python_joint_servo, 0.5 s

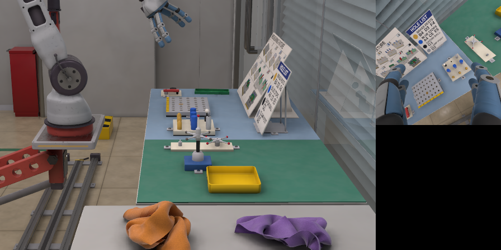R joints -14 -27 132 -17 39 151, 654 42 1223, 63 -4 -77, -48 -81 -35, 126, tips 18 -74 147, 18 74 147, -18 74 147, -18 -74 147. Torso joints 399. Camera 639 -2116 1534, 3 96 -29, 100 -3 1
arm.servo_j([-0.240, -0.476, 2.301, -0.302, 0.675, 2.630])
arm.gripper.move(0.126)
arm.move_thumb(0.018, -0.074, 0.147)
arm.move_index(0.018, 0.074, 0.147)
arm.move_middle(-0.018, 0.074, 0.147)
arm.move_ring(-0.018, -0.074, 0.147)
torso.move(0.399)

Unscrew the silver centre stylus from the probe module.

arm.servo_j([-0.132, -0.457, 2.299, -0.224, 0.665, 2.542])
arm.gripper.move(0.113)
arm.move_thumb(0.018, -0.063, 0.147)
arm.move_index(0.018, 0.063, 0.147)
arm.move_middle(-0.018, 0.063, 0.147)
arm.move_ring(-0.018, -0.063, 0.147)
